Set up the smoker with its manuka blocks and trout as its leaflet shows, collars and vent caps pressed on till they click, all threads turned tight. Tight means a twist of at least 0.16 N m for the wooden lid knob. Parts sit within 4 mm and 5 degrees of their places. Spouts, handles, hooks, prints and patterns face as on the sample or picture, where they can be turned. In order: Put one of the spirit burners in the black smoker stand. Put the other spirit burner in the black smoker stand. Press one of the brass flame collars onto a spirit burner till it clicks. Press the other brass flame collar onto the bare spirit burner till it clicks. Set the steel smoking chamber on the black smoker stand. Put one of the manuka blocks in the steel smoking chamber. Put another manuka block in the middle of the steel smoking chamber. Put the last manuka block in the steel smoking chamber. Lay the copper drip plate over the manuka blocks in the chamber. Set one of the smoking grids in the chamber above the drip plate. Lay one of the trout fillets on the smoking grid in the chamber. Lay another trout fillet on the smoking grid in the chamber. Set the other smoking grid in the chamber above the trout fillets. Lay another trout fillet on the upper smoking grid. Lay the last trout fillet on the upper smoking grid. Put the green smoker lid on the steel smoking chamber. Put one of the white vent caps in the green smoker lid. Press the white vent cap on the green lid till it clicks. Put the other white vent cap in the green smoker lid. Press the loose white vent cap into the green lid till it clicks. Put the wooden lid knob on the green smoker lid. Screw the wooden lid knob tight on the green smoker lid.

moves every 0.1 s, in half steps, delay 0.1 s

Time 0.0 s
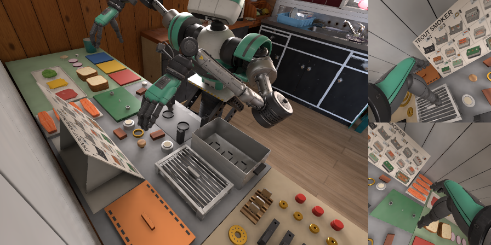C541 R424580470500600499428499431096t515488623i521606624m504606625r487607622l472604602e456548570 L486598370500600500572500569096t515512623i521394624m504394625r488393622l472396602e578591375

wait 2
Li501500500r500511501l500502501
Li502500500m501500500r500542494l502524507
Li502500500m502500500r502563467l506554496
Lr503550448l507561468
Ll505538455
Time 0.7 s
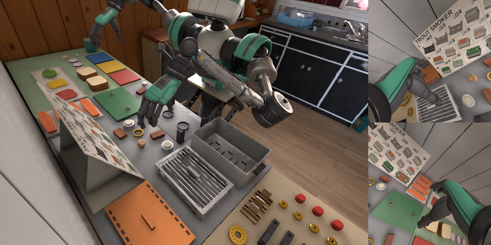C541 R424580470500600499428499431096t515488623i521606624m504606625r487607622l472604602e456548570 L486598370500600500572500569096t515512623i523395624m505394625r488450602l476438605e578591375

Ll501510466
Ll500499484
Lr500499495
R498498501 Ll501500497
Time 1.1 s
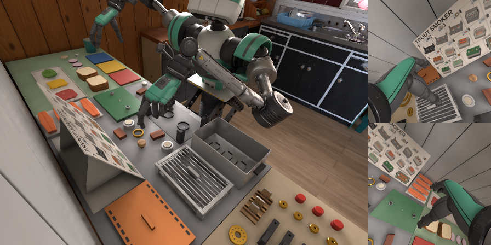C541 R424580470500600499428499431096t515488623i521606624m504606625r487607622l472604602e456548570 L486598370500600500572500569096t515512623i523394624m506394625r490461570l478461562e578591375

R492494509498502501500 Lr500500498
R478488522 Lr500500499
R464484534497504502500e502528520
R452482546495506503500e502538524
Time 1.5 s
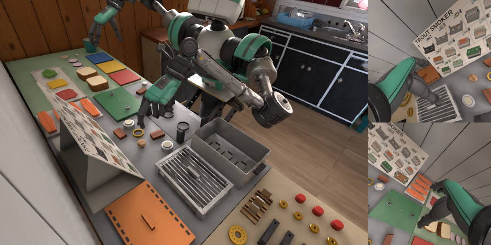C541 R420578474499600498427498432096t515488623i521606624m504606625r487607622l472604602e455551572 L485598370500600500572500569096t515512623i523394624m506394625r490460566l479461560e578591375

R446482554495504503500e498550524
R443486561496502500500e491564521
R442494559496500500500e486570512
R446504551497496499500e483572503
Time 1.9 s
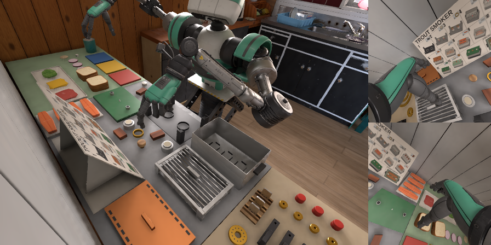C541 R409575484498600494425495434096t515488623i521606624m504606625r487607622l472604602e454565577 L486598370500600500572500569096t515512623i523394624m506394625r490460566l479461560e578591375

R451512540499492498500
R458518524500488496500e472566479
R467518507502482496500e472550472
R475518493506480499500
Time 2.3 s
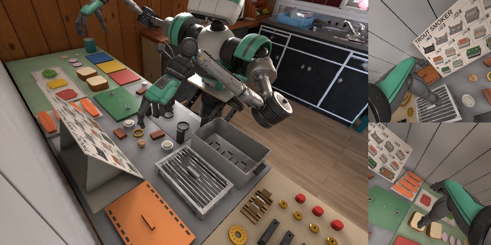C541 R399578491502600493431496427096t515488623i521606624m504606625r487607622l472604602e448579573 L485598370500600500572500569096t515512623i523394624m506394625r490460566l479461560e578591375

R484512479505478501500
R490510474505478501500e469526453
R493504472505480501500e474516459
R498502476505484501500e479510464
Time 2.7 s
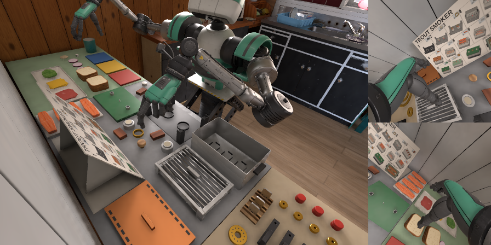C541 R396580487502600497442498418096t515488623i521606624m504606625r487607622l472604602e442585563 L486599370500600500572500569096t515512623i523394624m506394625r490460566l479461560e578592374

R501496481504488502500e486506471
R501498490e493504483
R502498496501498502500e498498497
R500500500e500500500
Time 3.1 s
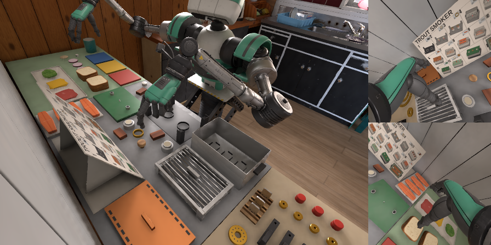C541 R396580484501600499448500414096t515488623i521606624m504606625r487607622l472604602e440586559 L486598370500600500572500569096t515512623i523394624m506394625r490460566l479461560e578591375

hold
hold
R501524502 L485510513500502500500t500497501i501506501m500503500
R501550502 L467522526t500491501i501512501m500509500
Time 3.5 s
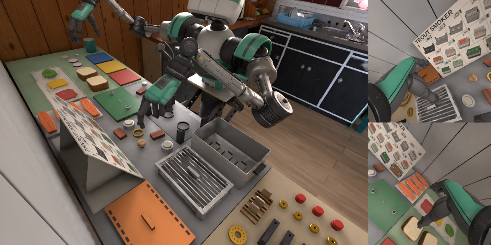C541 R396581484501600499448500414096t515488623i521606624m504606625r487607622l472604602e441586561 L485599370500600500572500569096t515512623i523395624m506394625r490460566l479461560e577591375

R502578503 L447536540500504500500t500488501i500514501m500512500
R502592503499500498500 L433544548500506500500t500489500i500512500m500512500
R501582502 L426550552500508500500t500489500i500509500m500512500
R501558502 L427550553500508500500t500494500i500504500m500505500
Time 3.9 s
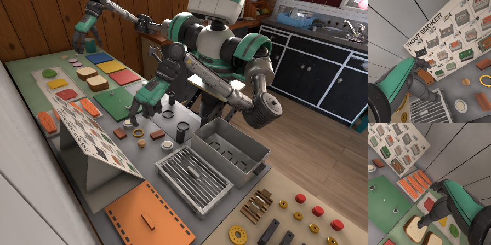C541 R396597484501600500448500414096t515488623i521606624m504606625r487607622l472604602e448580573 L473606379500600500575500566074t515499624i524412626m506408625r490460566l479461560e566595377

R501530502 L427550553500508500500t500493500i500503500m500505500
L427550553500506500500t500494500i500502500
L426550552501506502500t501478498i499510499m500510498r500500498l500499498e441512527
L427550553499506503500t500497500i500501500m500502500r499500500l500499500e442510528
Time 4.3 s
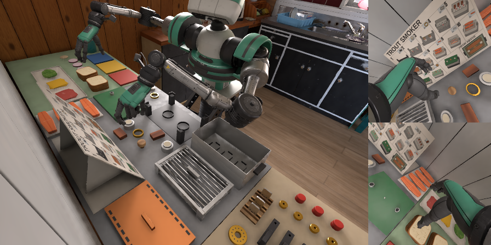C541 R396603484501600499448500414096t515488623i521606624m504606625r487607622l472604602e450575575 L458617390501600501578499562059t515490624i524416626m506414625r490460566l479461560e553599382

L427550553498508501500t499505500i500498500
L427550553500508500500r500500501l500500501
L426548552501506502500
L431546549499506503500t500502500i500499500
